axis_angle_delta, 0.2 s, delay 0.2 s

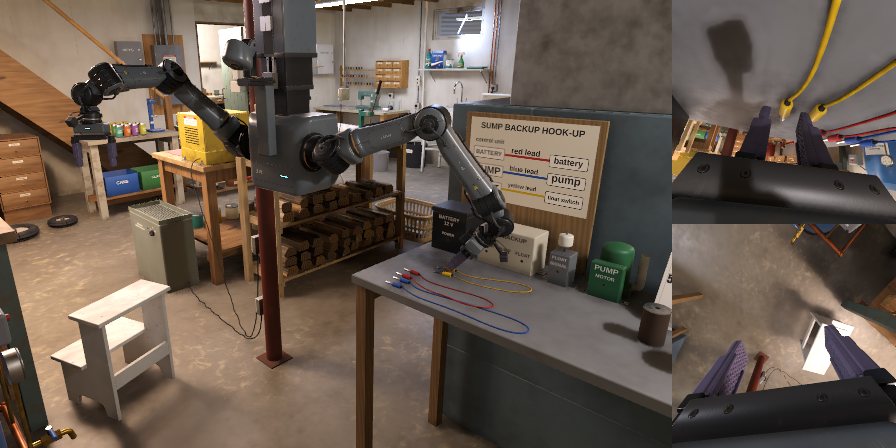R 581 -264 358, 5 4 -100, 69 -72 0, 94. L -133 611 31, 14 -63 -76, 98 21 0, 33. Base. Camera 1191 1329 653, -70 -65 -31, -68 73 -1

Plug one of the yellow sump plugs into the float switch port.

right position: 0.0 0.0 0.0
left position: 0.1 -0.3 -1.3; rotation: 0.47 0.23 0.85 0.2
base: 0.0 0.0 0.0
